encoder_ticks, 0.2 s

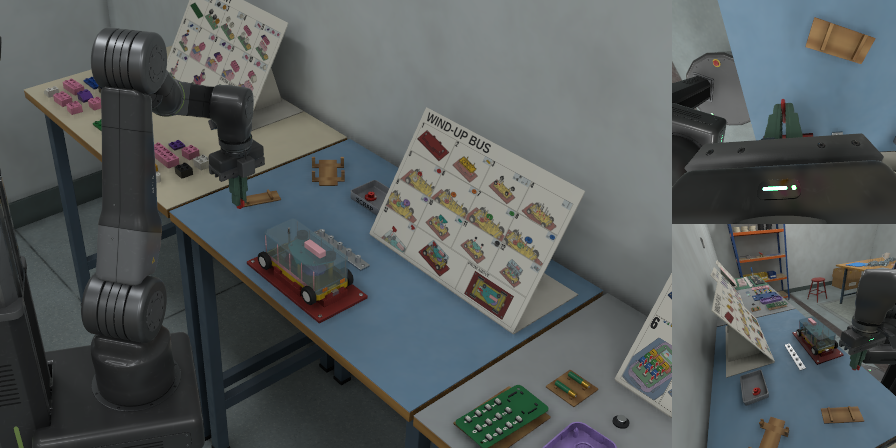R joints -63 25 94 0 61 126, 314 354 885, 0 0 -100, 90 44 0, 5. Torso joints 337. Base. Camera 130 -1336 1980, 19 80 -57, 97 -23 0
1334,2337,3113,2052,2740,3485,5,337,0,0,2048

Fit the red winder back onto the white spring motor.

1350,2286,3074,2052,2832,3469,0,337,0,0,2048
